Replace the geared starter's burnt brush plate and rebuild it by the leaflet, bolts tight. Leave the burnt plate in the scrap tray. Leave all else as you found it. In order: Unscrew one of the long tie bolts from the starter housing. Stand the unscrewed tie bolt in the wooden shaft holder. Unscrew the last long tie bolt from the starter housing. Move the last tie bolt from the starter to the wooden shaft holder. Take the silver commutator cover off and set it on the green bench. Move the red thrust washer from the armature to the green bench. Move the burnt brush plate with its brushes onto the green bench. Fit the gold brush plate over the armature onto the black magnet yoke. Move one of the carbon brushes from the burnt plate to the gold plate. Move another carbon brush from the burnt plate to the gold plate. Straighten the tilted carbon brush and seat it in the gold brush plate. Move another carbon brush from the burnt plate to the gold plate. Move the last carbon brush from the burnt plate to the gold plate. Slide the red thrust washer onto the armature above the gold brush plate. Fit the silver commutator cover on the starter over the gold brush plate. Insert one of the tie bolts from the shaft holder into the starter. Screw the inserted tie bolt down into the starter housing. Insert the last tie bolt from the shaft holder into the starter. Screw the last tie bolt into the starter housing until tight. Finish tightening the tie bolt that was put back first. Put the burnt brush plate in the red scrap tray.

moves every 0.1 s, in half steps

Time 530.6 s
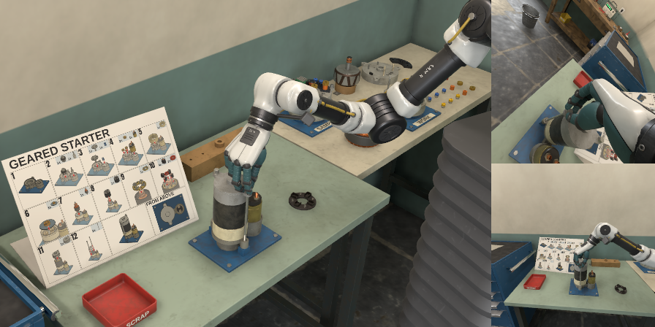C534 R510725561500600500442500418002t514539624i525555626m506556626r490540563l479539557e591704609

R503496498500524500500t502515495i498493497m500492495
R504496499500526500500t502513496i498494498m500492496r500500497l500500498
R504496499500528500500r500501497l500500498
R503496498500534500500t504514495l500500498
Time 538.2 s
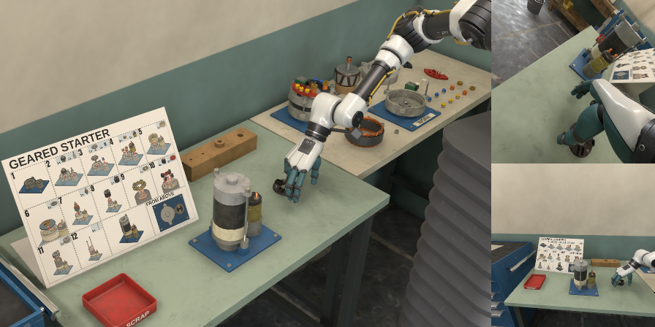C534 R549765617500600500439500421084t515497624i524596625m507596625r490540566l478539560e619671671

hold
R492498513500496500500
R480498531500492500500
R470498545501490502500
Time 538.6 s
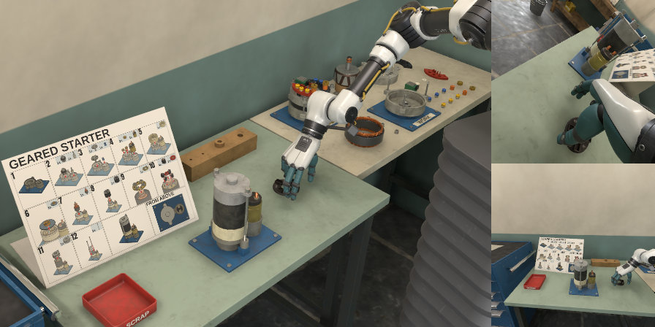C534 R546765621500600500442500418084t515497624i524596625m507596625r490540566l478539560e615668672

R468498549
R472498544
R477496537
R484494526
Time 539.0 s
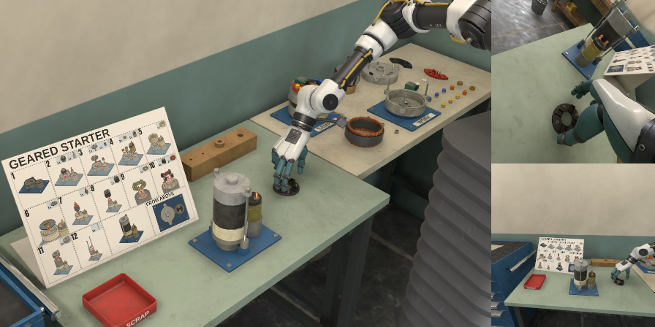C534 R540765630499600500444500417084t515497624i524596625m507596625r490540566l478539560e608662672

R488494518500502500500
hold
hold
R501498497
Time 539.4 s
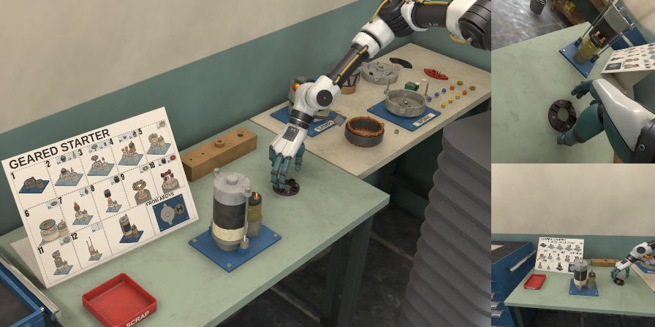C534 R539765632499600500443499418084t515497624i524596625m507596625r490540566l478539560e607661672

hold
hold
R499504496502502499500
R498512497502504499500
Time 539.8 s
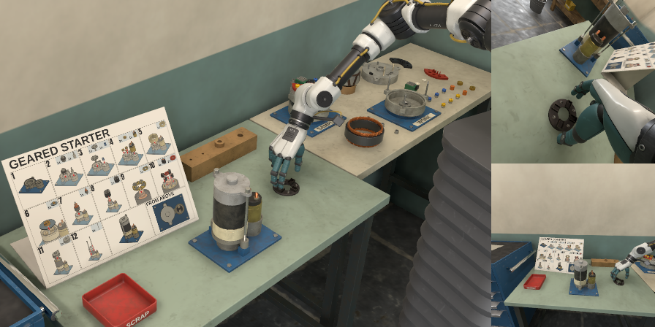C534 R539766632500600500442500418084t515497624i524596625m507596625r490540566l478539560e607662672

R498520497502506499500
R501524497
R502522496
R501514494
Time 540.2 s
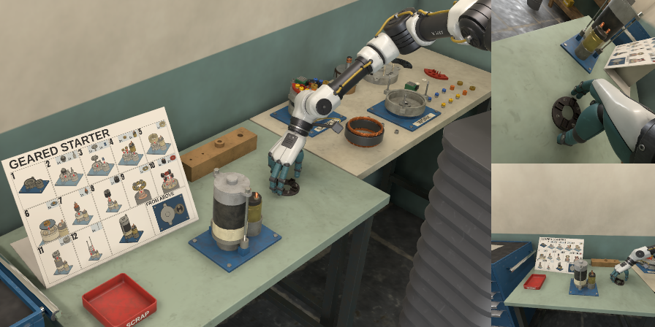C534 R539771632500600500440501420084t515497624i524596625m507596625r490540566l478539560e612672669

R499506496
hold
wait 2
Rt500505500i500495500m500495500
hold
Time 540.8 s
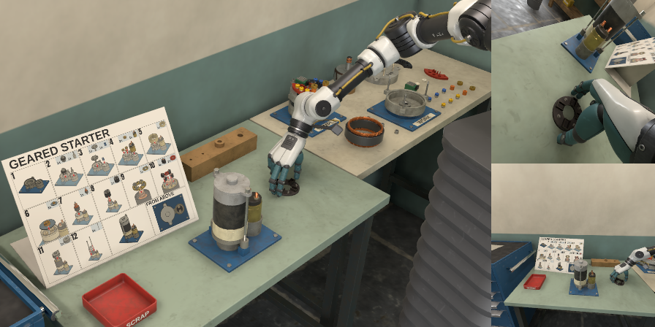C534 R539772632500600501440501420082t515498624i524595625m507595625r490540566l478539560e613674668

Rt500505500i500495500
Rt500505500i500495500m500495500
Rt500505500i500495500m500495500
Rt500505500i500495500m500495500
